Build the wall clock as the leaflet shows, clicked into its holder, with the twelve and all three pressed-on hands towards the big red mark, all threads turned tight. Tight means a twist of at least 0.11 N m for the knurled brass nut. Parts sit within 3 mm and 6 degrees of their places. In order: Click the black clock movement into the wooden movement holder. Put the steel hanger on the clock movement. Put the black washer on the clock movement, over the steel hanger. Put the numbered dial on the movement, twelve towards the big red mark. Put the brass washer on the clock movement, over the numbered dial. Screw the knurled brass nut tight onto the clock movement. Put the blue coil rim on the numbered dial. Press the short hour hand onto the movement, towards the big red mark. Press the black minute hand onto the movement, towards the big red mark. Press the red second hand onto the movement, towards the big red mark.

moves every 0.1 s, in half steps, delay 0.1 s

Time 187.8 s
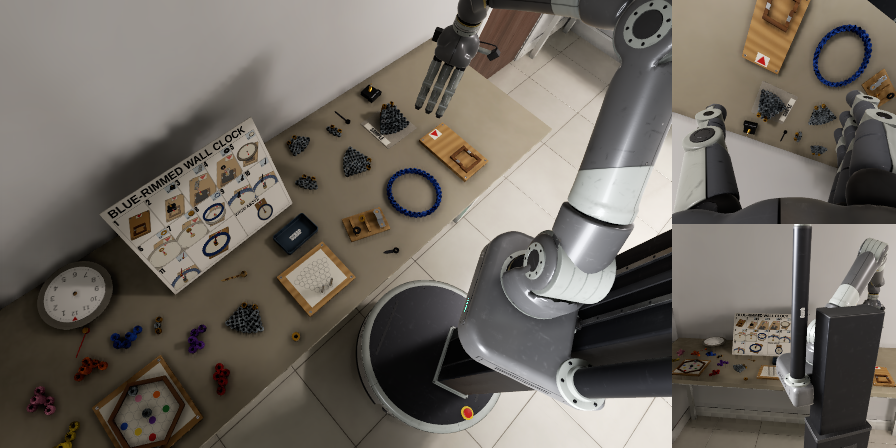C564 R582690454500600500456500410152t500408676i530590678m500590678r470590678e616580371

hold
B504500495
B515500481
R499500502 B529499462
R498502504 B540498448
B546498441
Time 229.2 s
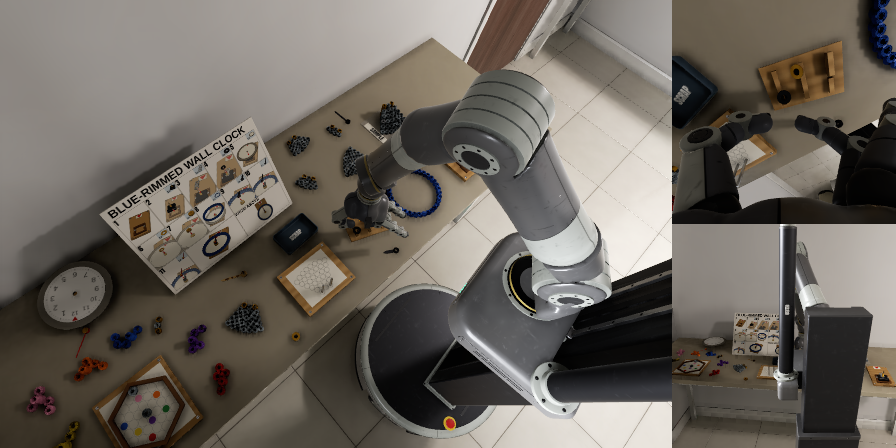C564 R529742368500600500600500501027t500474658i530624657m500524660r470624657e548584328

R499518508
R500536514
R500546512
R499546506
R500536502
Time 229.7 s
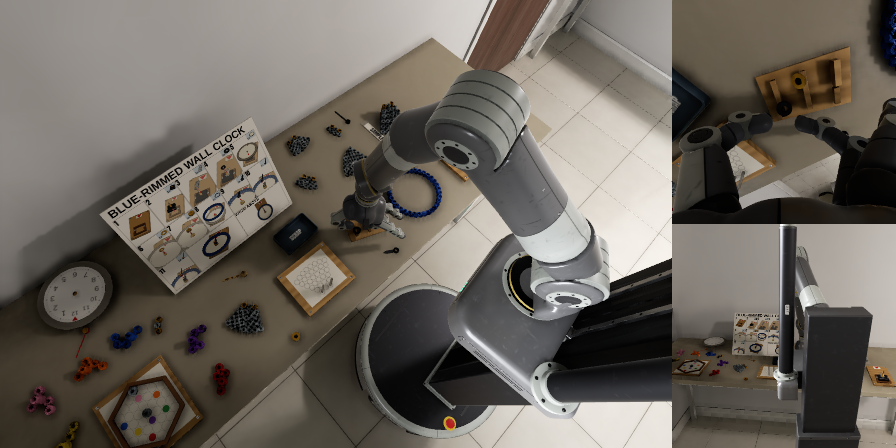C564 R529751371501600500600499501027t500474658i530624657m500524660r470624657e543591335

R500524502
R500512500
hold
hold
R500500498t500505500m500496500
R500502498
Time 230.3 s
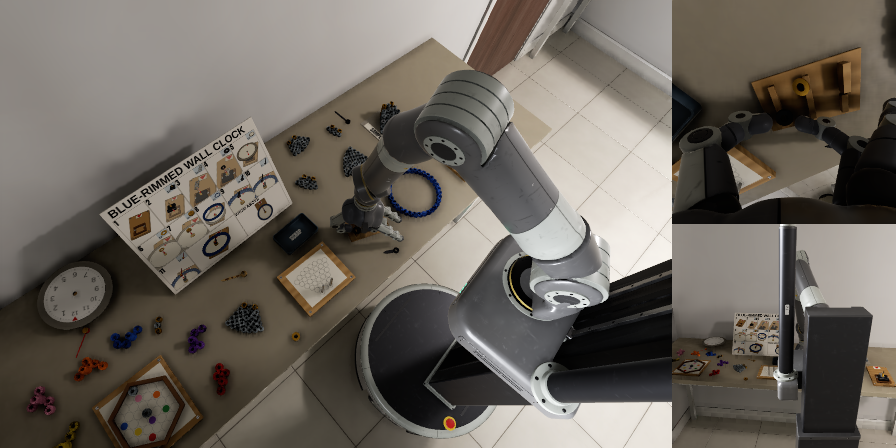C564 R529755371500600500600500501027t500474658i530624657m500524660r470624657e542593337

Rt500505500m500496500
R500502500t500503500m500496500
Rt500503500m500496500
Rt500503500m500496500
Rt500499500m500500501
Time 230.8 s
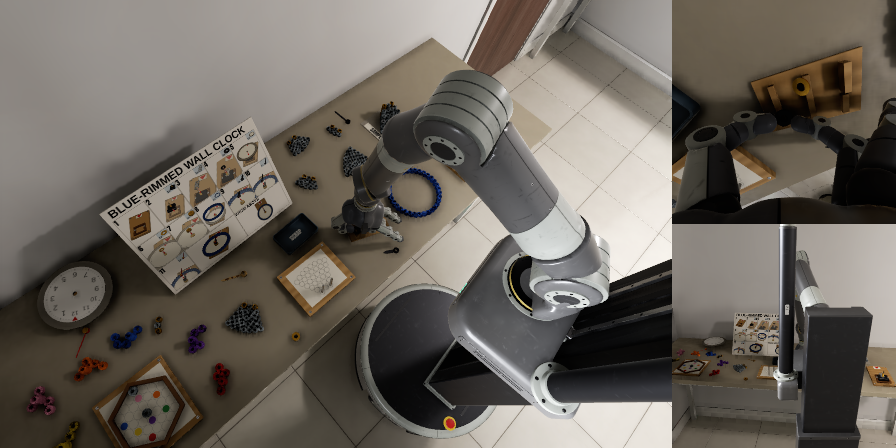C564 R529755371500600500600500501015t500479658i530624657m500518660r470624657e542594338

Rt500500499i500498502m500498499r500498502
Rt500501498i500493506m500496497r500493506
Rt500503499m500495498
Ri500492506r500492506
Ri500492506r500492506
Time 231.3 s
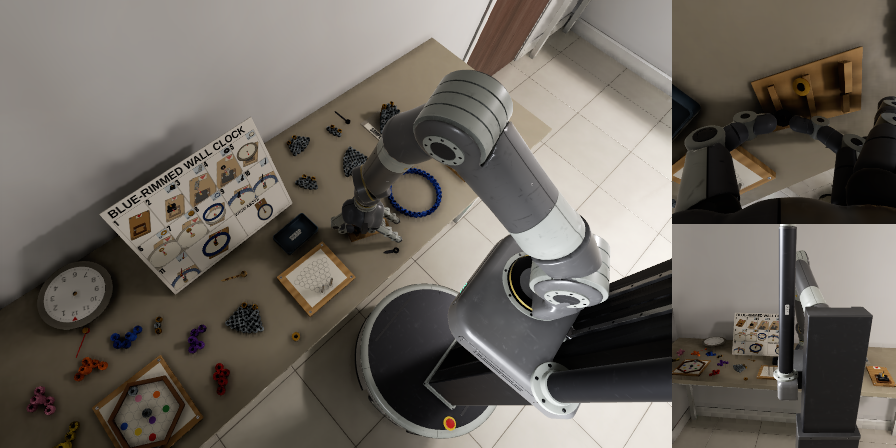C564 R529755371500600500600500501015t500479658i530619662m500517660r470619662e542594338

R502498500i500492506r500492506
R502486500i500492505r500492505
R501472504i500492505r500492505
R505456521500496500500
R511448546500490500500t500503498i500494504r500494504
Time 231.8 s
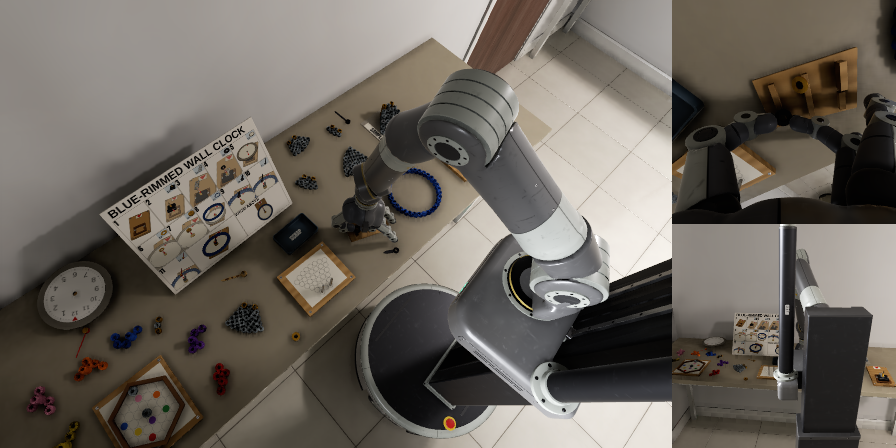C564 R529751371500600500600500501014t500479658i530607670m500517660r470607670e545590335

R522458578500482500500
R534474603498478500500
R545488612498476500500
R551494613500472500500i500500499r500500499
R558496608500470500500
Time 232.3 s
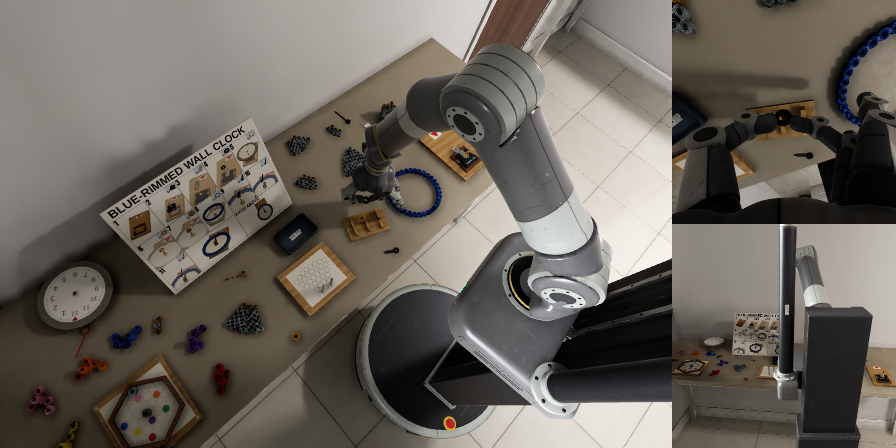C564 R538743396500600500598500521014t500479658i530602674m500517660r470602674e553589349

R565496603500470500500
R574496597502470500500i500499501r500499501
R583494590502470500500
R591494579500470500500e567504561
R598496572500470500500
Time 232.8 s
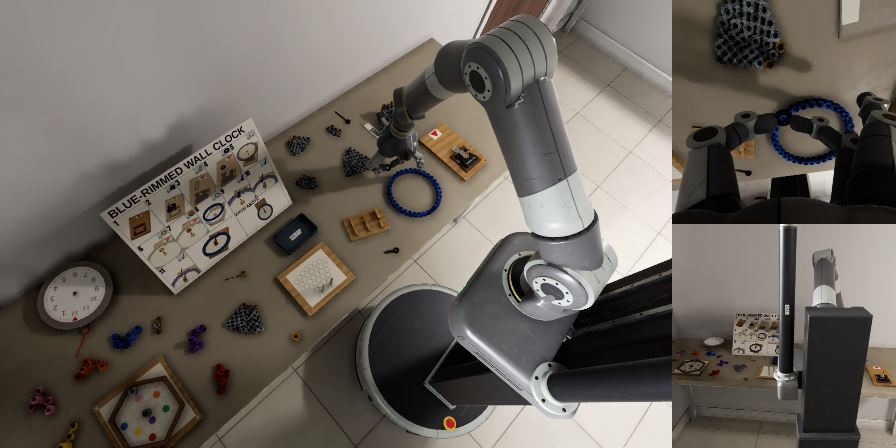C564 R558741423500600500587500549014t500479658i530601674m500517660r470601674e568592368

R604496561502470500500
R609494552502468500500
R615494542500470500500
R616496532500472500500
R620496523500472500500
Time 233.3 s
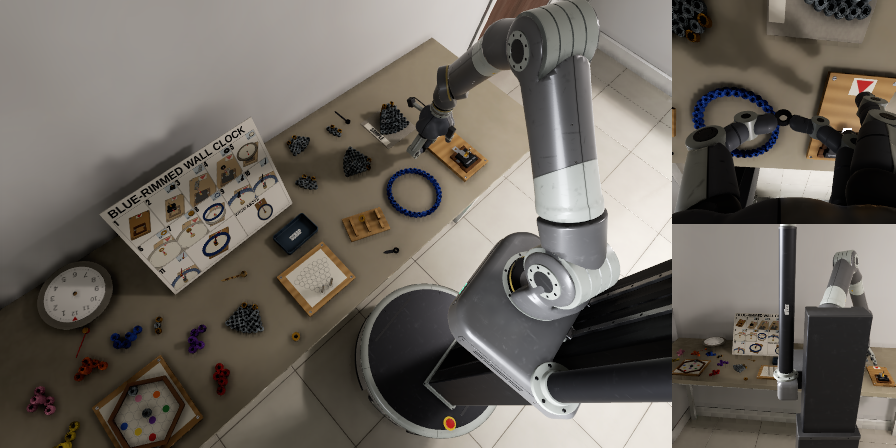C564 R588740438500600500569500572014t500479658i530600674m500517660r470600674e588592379

R619494515500474500500
R612496507500476500500
R599498501500480500500
R573498499500488498500
R547496497500494498500
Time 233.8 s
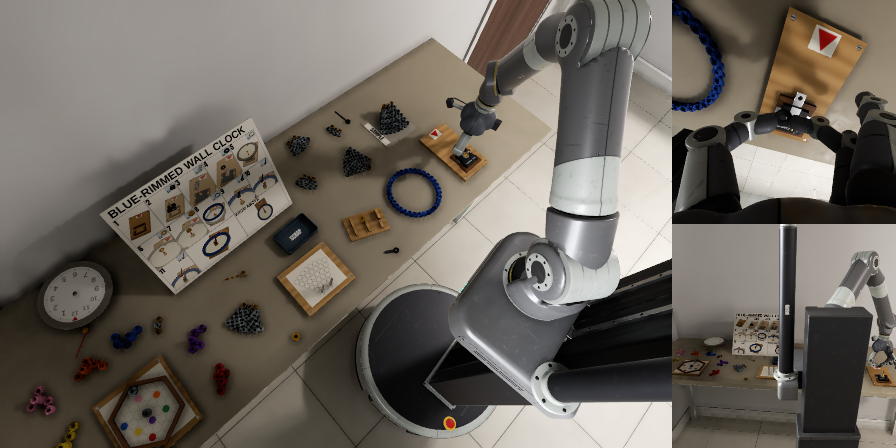C564 R618739441500600499551501586014t500479658i530600674m500517660r470600674e607592382

R522498499
R508500499500498500500
hold
hold
hold
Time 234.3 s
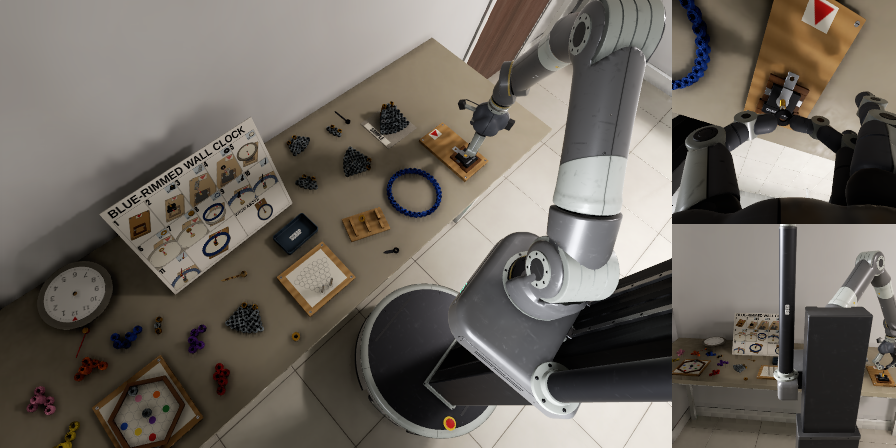C564 R623739441500600500549500587014t500479658i530600674m500517660r470600674e609591382

R500514498504500499500
R500528498507500497500
R500532498
R500526498
R500520500
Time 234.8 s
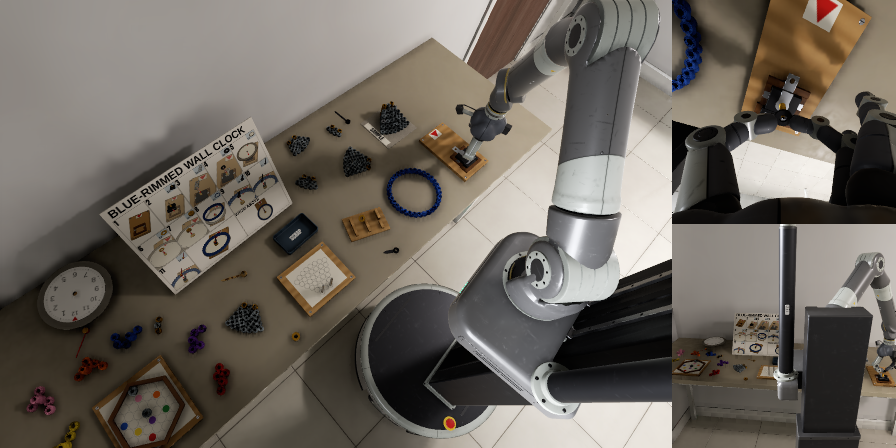C564 R623745440501600502549497587014t500479658i530600674m500517660r470600674e609594384

R500514500
R500508498
hold
hold
hold
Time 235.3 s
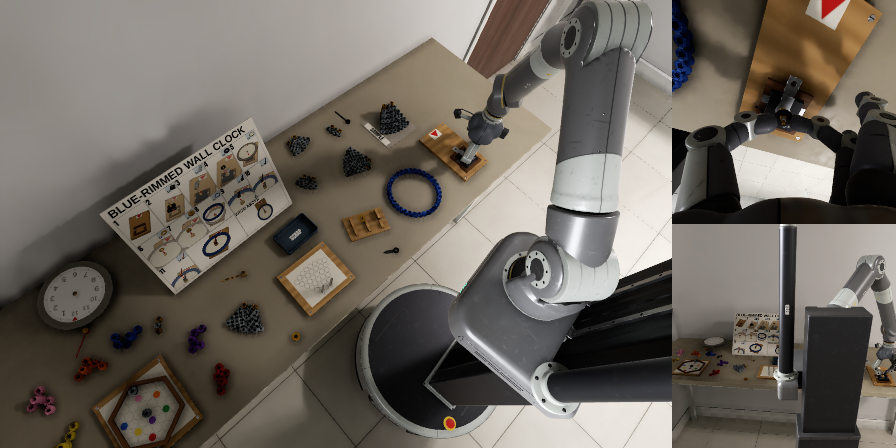C564 R623747440501600502549497587015t500479658i530600674m500517660r470600674e609596385

hold
R500504500
R500510500
R500512500
R500512500
R500512500
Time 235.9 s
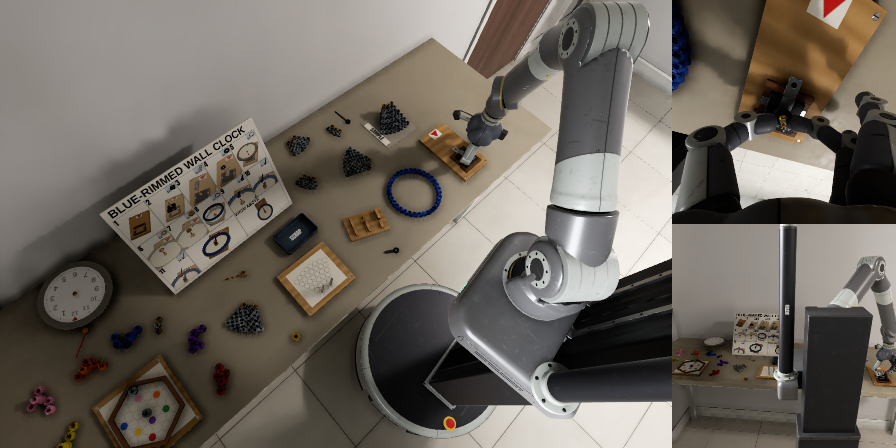C564 R623750440501600502549497587015t500479658i530600674m500517660r470600674e609597386

R500512500
R500508500
hold
hold
R500498500t500502499m500496498
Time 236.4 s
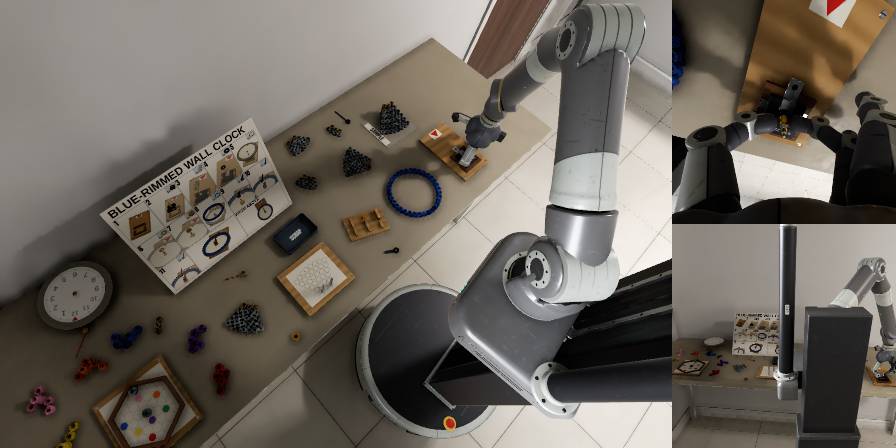C564 R623751440501600502549497587015t500479658i530600674m500517660r470600674e609598387

R500496500t500501500m500499500
R500492500t500499500m500501500
R500486500t500498500m500502500
R500472500t500496500m500504500
R500458500t500495500i500511493m500506500r500511493
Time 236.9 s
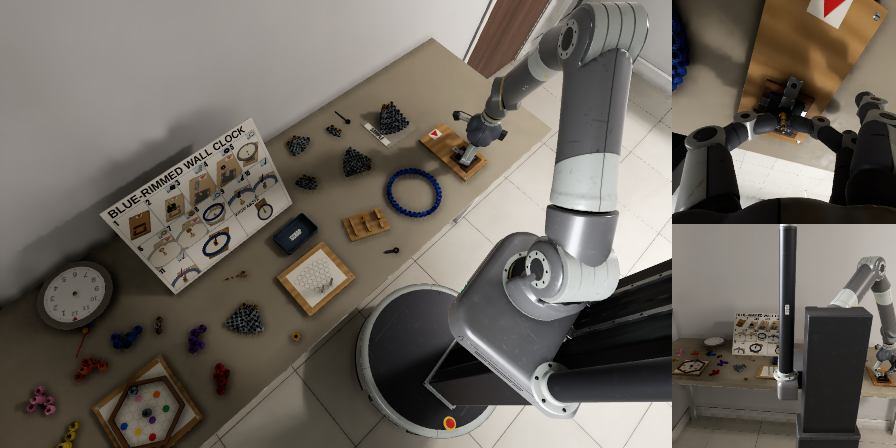C564 R623748440501600503549497587018t500478658i530600674m500519660r470600674e609596385

R500442498498500502500i500516490r500516490
R500434498496500501500i500516489r500516489
R500442500496500501500i500514490r500514490
R500458502i500510492r500510492
R500478502
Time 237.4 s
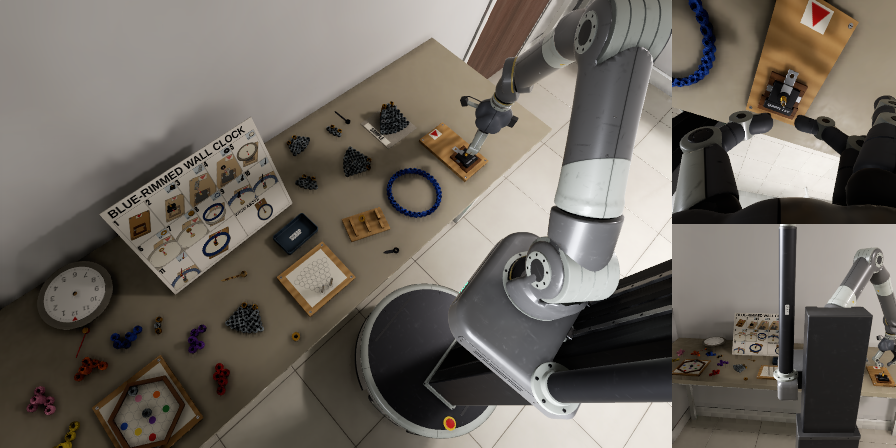C564 R623733440500600501549499587026t500474658i530622659m500524660r470622659e608587378

Ri500502498r500502498
R500500500i500502498r500502498
Ri500503497r500503497
hold
B500500504
B500500511
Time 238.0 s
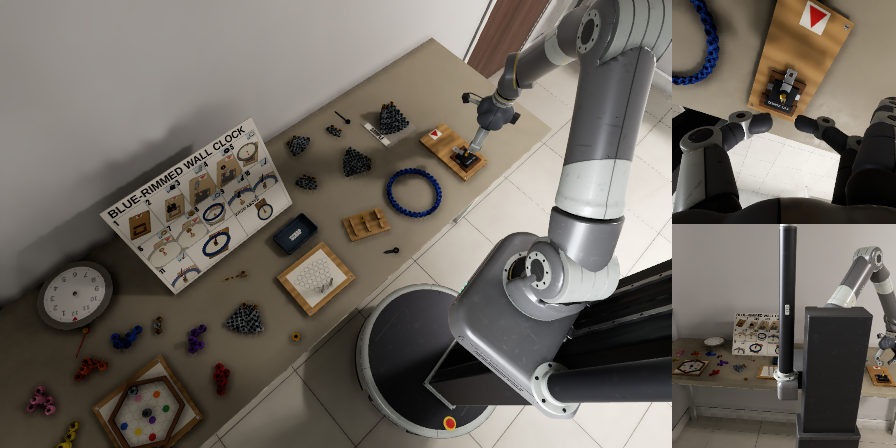C564 R623732440500600500549500587027t500474658i530622659m500524660r470622659e608587378

B499500519
B499500527
B499500534
R498500500 B499500541
B499500547
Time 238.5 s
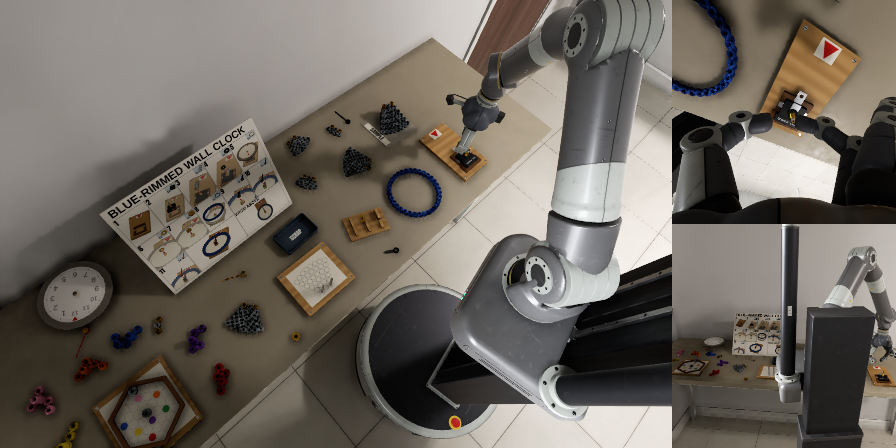C564 R607732439500600500539500592027t500474658i530622659m500524660r470622659e600587375

B499500553
R498500499 B499500559
B498500564
B498500569
R501498498 B498500573
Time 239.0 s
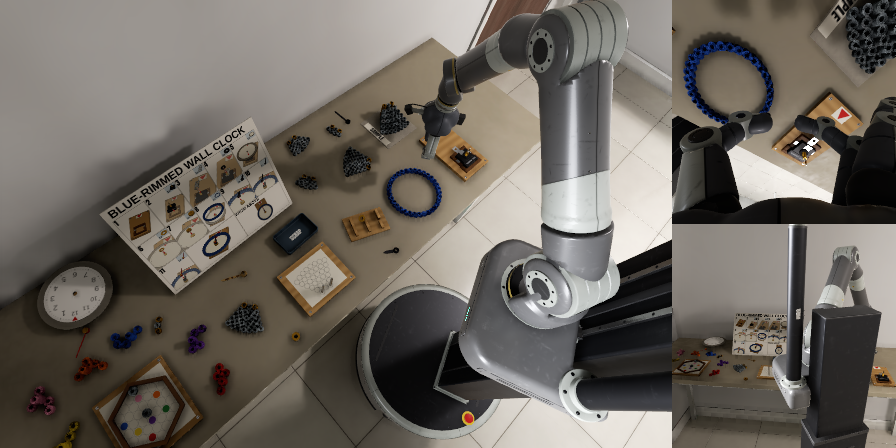C564 R575732431500600500516500599027t500474658i530622659m500524660r470622659e583587367

B498500576
R498500499 B498500578
B498500580
B498500581
B498500582
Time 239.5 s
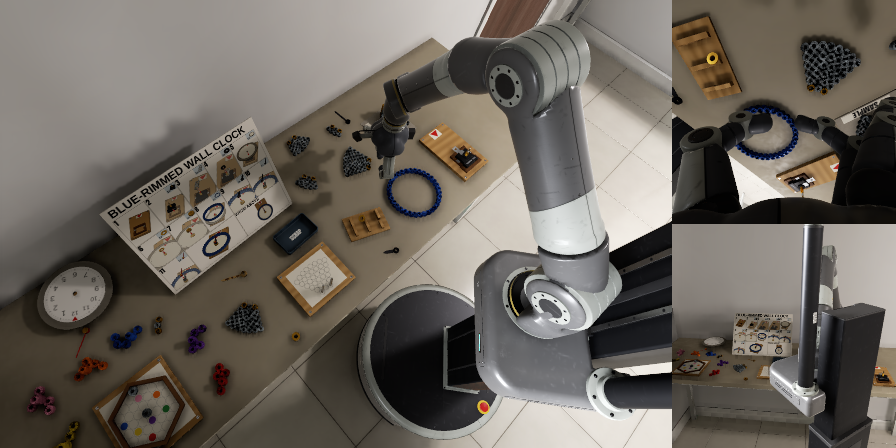C564 R538732410500600500486500599027t500474658i530622659m500524660r470622659e565587351

B498500582
B498500580
B498500579
B498500576
B498500573
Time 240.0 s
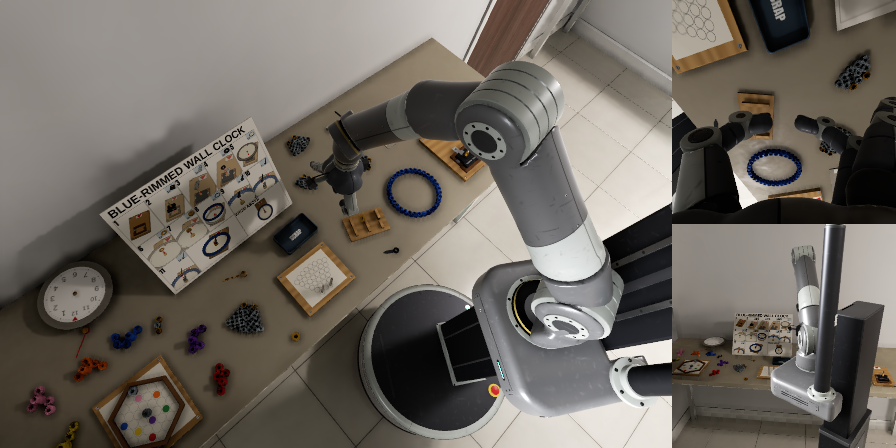C564 R509732379500600500456500590027t500474658i530622659m500524660r470622659e552587331

B498500569
B498500565
B498500559
R501500502 B498500553
B499500547
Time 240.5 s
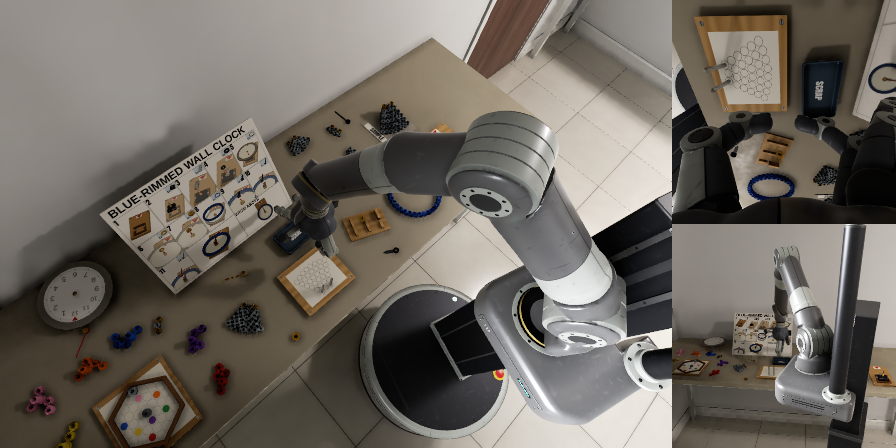C564 R494732349500600501436500577027t500474658i530622659m500524660r470622659e547587312

B499500541
B499500534
B499500527
R502498502 B500500519
B500500511
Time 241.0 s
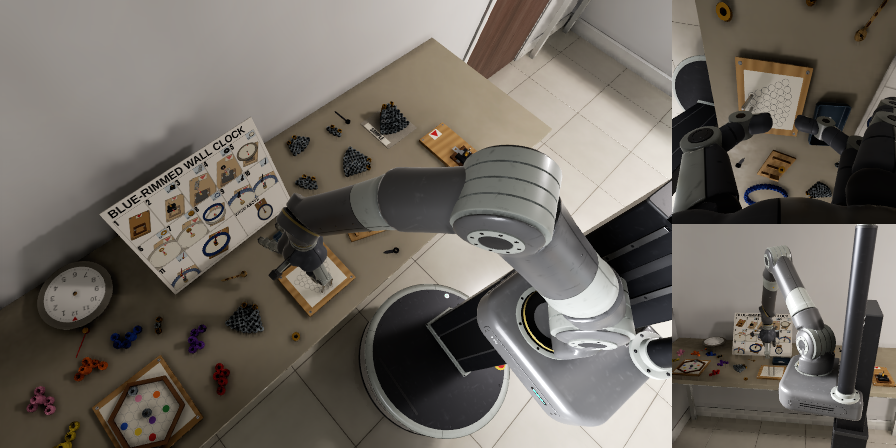C564 R490732333500600500427500569027t500474658i530622659m500524660r470622659e547587303

R500500502
hold
hold
R500500500
hold
hold
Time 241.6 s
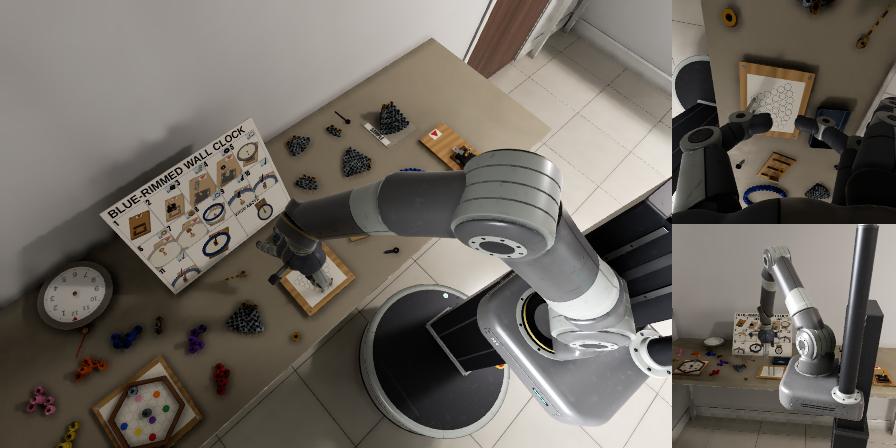C564 R489732332500600500427500568027t500474658i530622659m500524660r470622659e547587303

hold
B502500500
B508500500
B515500499
B523500497
B530500496
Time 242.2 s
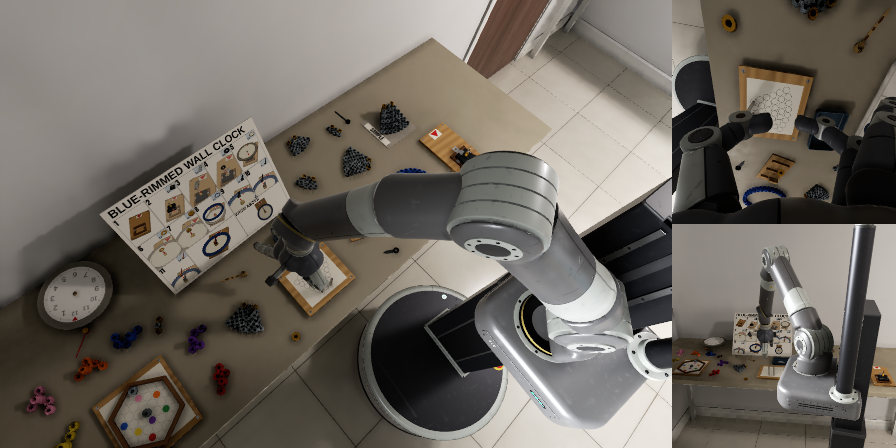C564 R486732330500600500427500568027t500474658i530622659m500524660r470622659e542587299

B537500496
B543500496
B549500495
B554500494
B559500494
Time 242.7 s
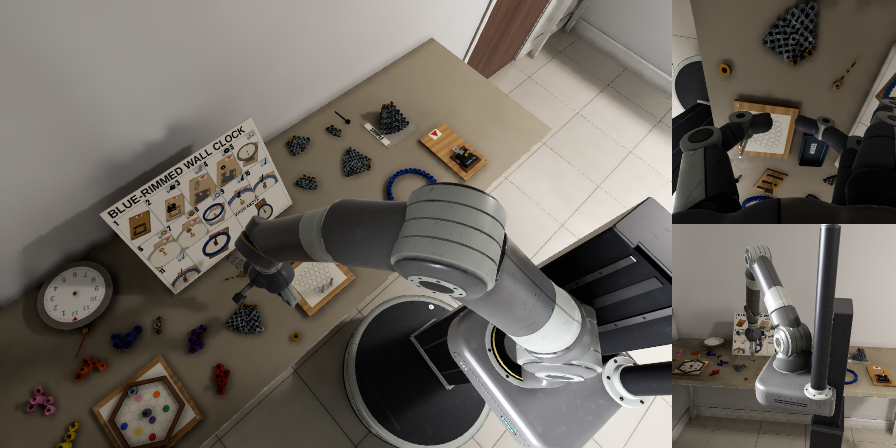C564 R467732319500600500428500569027t500474658i530622659m500524660r470622659e521587287

B562499494
B565499494
B568500496
B570500496
B571499493
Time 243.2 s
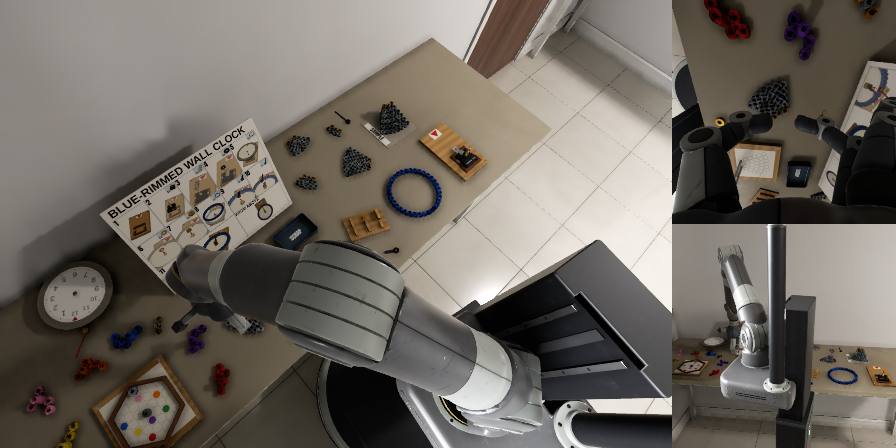C564 R434732300500600500430500571027t500474658i530622659m500524660r470622659e490587269

B570499493
B569500496
B567500496
B565500494
B561499494
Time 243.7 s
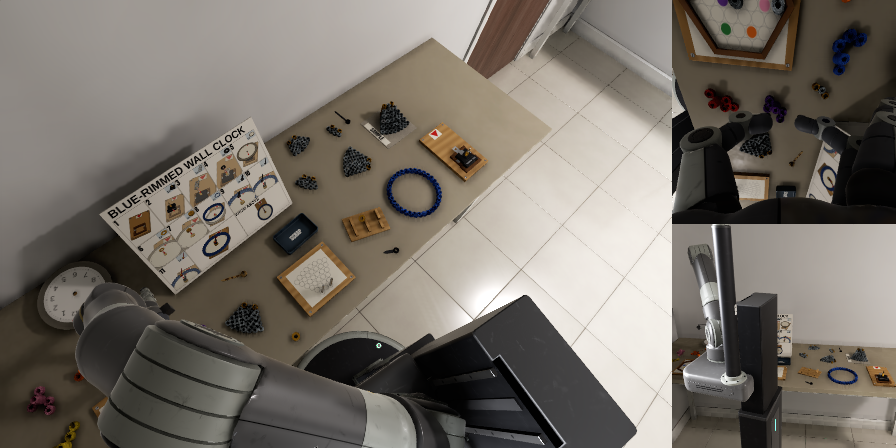C564 R403732284500600500431500573027t500474658i530622659m500524660r470622659e458587251

B557500494
B552500496
B547500496
B541500496
B535500497
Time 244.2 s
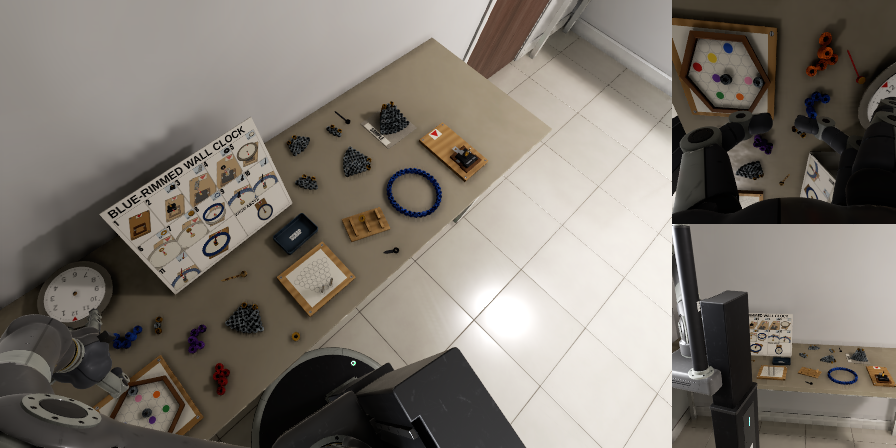C564 R381732273500600500432500574027t500474658i530622659m500524660r470622659e434587238

B527500497
B520500498
B513500499
hold
hold
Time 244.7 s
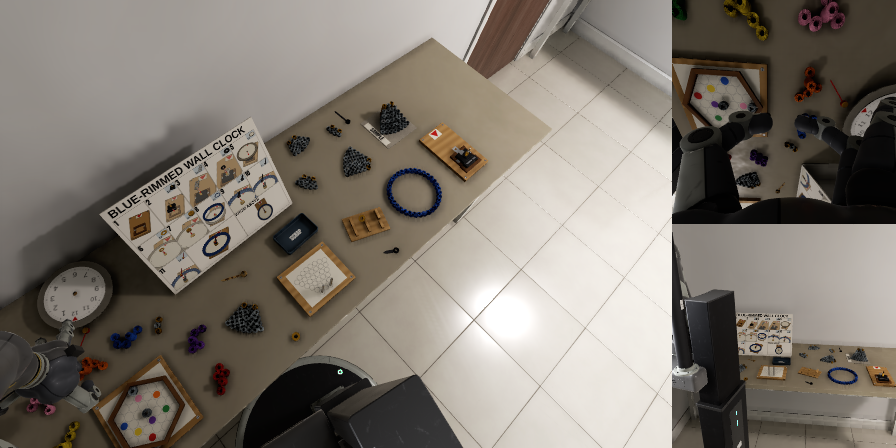C564 R371732268500600500433500574027t500474658i530622659m500524660r470622659e426587234

hold
hold
hold
R489500520500490500500
R477500544500476500500
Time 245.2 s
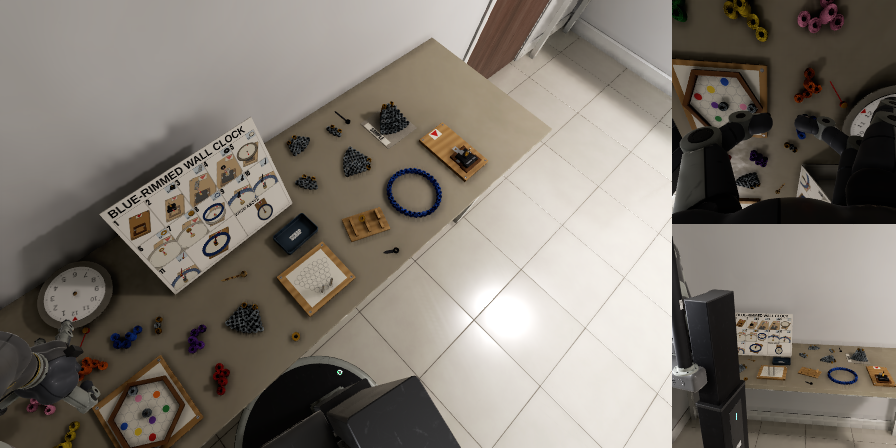C564 R371732269500600500432500573027t500474658i530622659m500524660r470622659e425588235

R462504572500456500500
R448504590500440502500
R446502599500430502500
R444502601501422504500
R442504601501420504500
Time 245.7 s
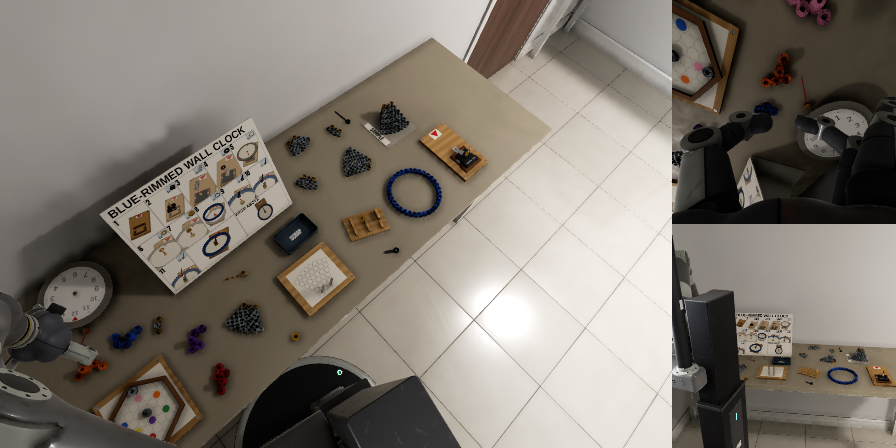C564 R359732291499600500404499529027t500474658i530622659m500524660r470622659e422600254

R445504603501422504500
R446504599501430504500
R449502592501438504500
R460502572500454502500
R472502549502470502500
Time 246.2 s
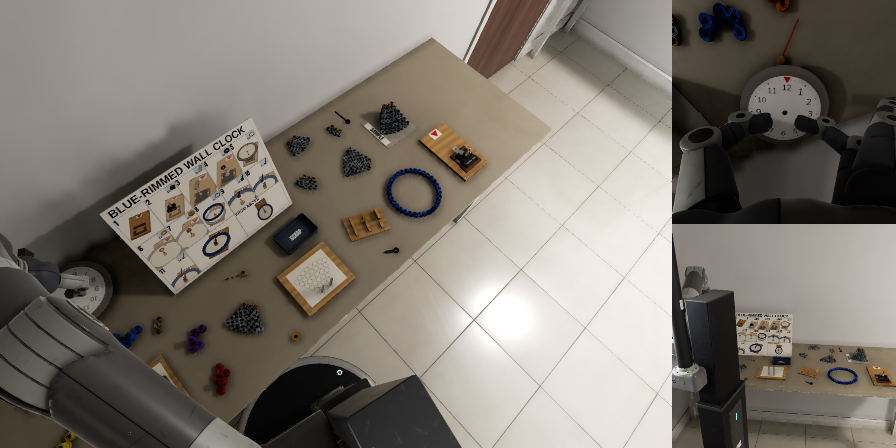C564 R344734317498600498407497464027t500474658i530622659m500524660r470622659e420623271

R484500525502484502500
R493498509
hold
hold
Rm500501500
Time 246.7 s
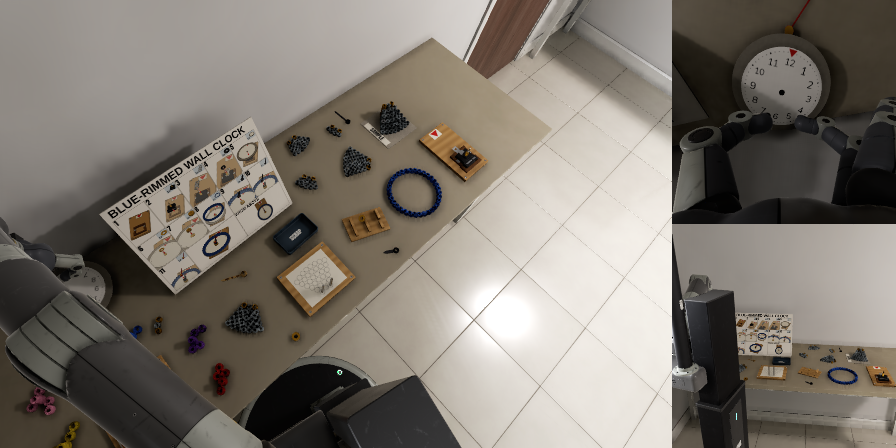C564 R341734322497600498411497454027t500474658i530622659m500524660r470622659e419627272

R500500498t500490506i500503497m500510506r500503497
Rt500461514i500502497m500539514r500502497
Rt500430508i500499499m500572508r500499499
Rt500421494i500502497m500577495r500502497
Rt500441486i500499498m500553487r500499498
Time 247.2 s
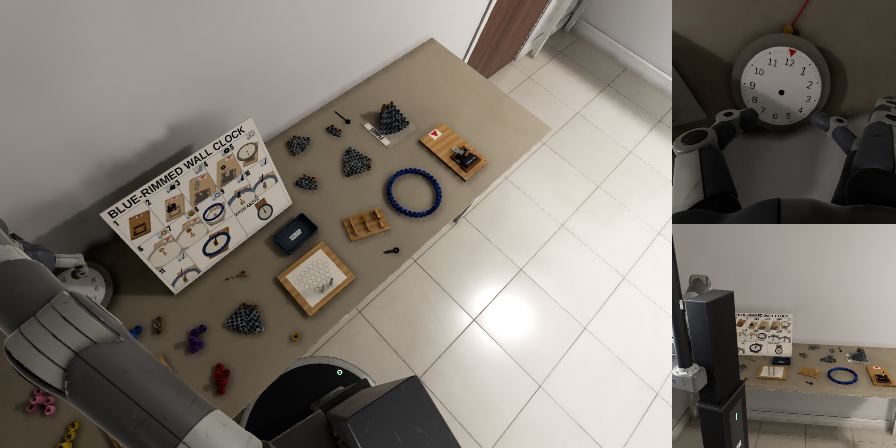C564 R341734322497600498411497454125t500428673i530618662m500576675r470619662e419627272

Ri500501497r500501497
Rt500486491m500512493
Rt500493495r500501498
Rt500502503i500497501m500495503r500497501
R503516495t500509509i500487508m500494503r500487508
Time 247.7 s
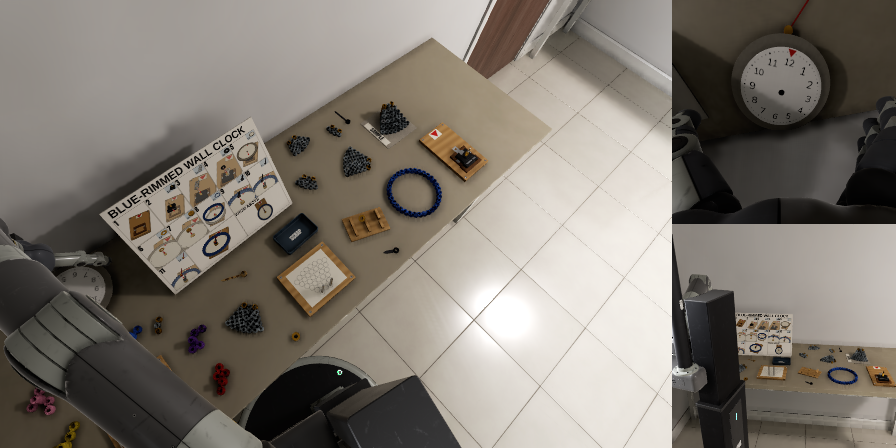C564 R341734322497600498411497454152t500382657i530618661m500616662r470618661e419627272

R506536489500500502500t500504504i500500499m500499500r500500499
R506558487t500504502i500497501m500498501r500497501
R506568489t500504503i500495503m500497502r500495503
R503566493i500495503m500495504r500495503
R500554498i500495504m500496504r500495504
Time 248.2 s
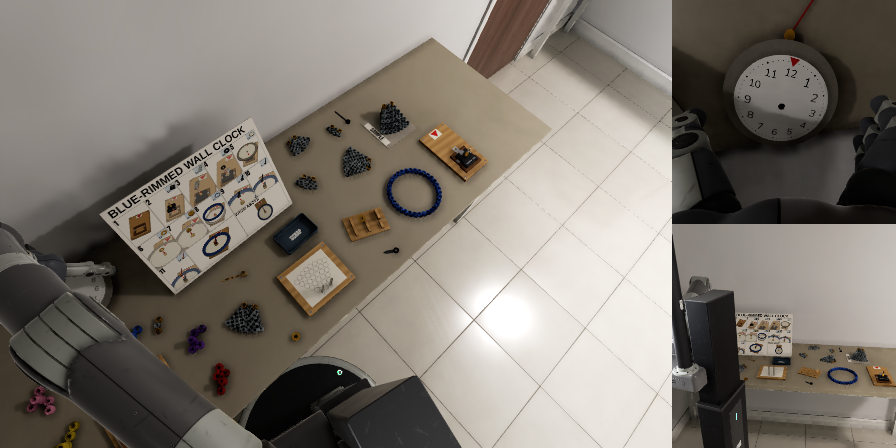C564 R343747320497600498411496455152t500389663i530610665m500610665r470610665e418633273

R500538500i500498501m500499501r500498501
R502526500t500509506i500494504m500495503r500494504
R500512500t500502501i500499500m500498501r500499500
R500504500t500507504i500497502m500495503r500498502
Rt500497498i500501500m500501500r500501500
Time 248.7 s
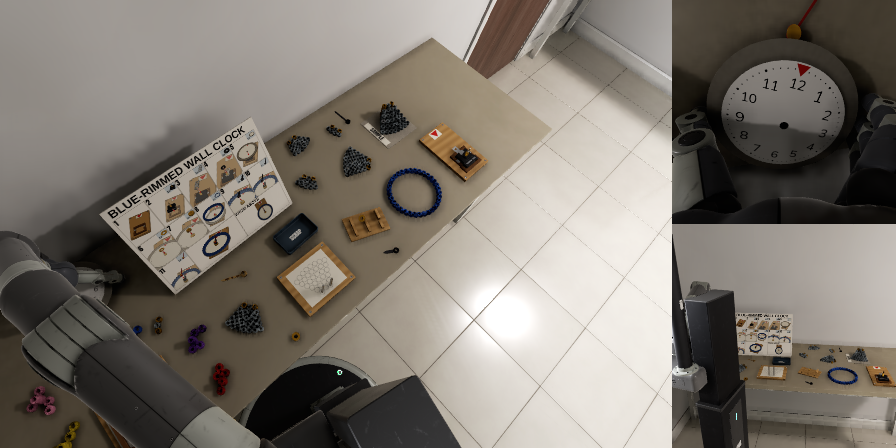C564 R343755320497600499411496455152t500395668i530605668m500605668r470605668e417637273

Rm500501500
Ri500499501m500498502r500498502
R498500498t500498499i500496504m500494504r500495504
R494500499i500495504m500494504
R496500499i500494504m500499501r500494504
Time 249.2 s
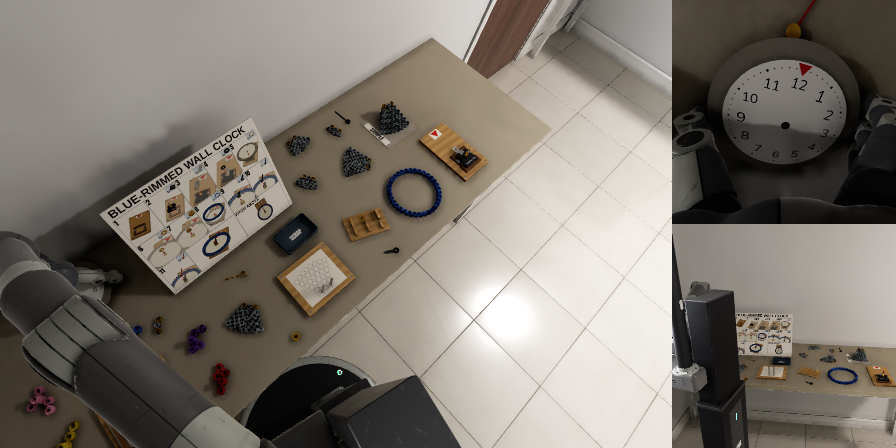C564 R342755320496600498411496455152t500392666i530604670m500603671r470603671e417638273

Ri500492504m500501499r500494504
Ri500493504r500494504
Rr500494503
Ri500496502r500493503
Rt500504502i500500499m500499501r500498501
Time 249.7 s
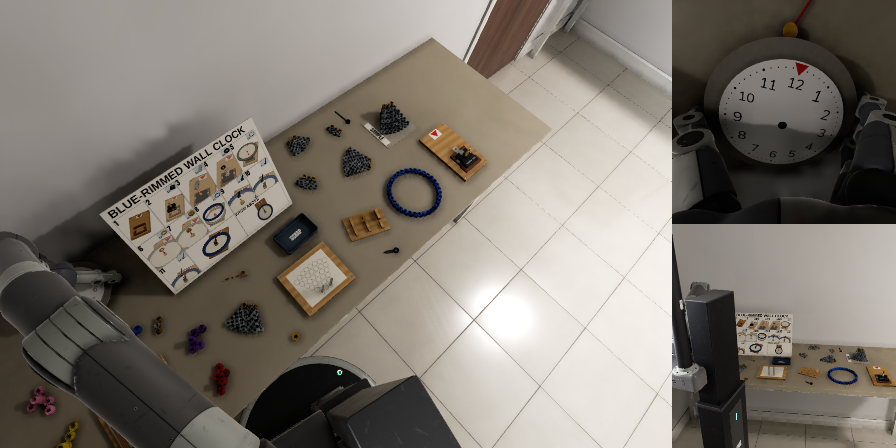C564 R342755319496600498411496454152t500392666i530595675m500602671r470595676e417638273

Rt500507504i500499500m500497501r500498501
Rt500509505i500498501m500496502r500497501
Ri500497502r500495502
Ri500496502r500494502
hold
R500498500
R500496500
R500494500
R500490500
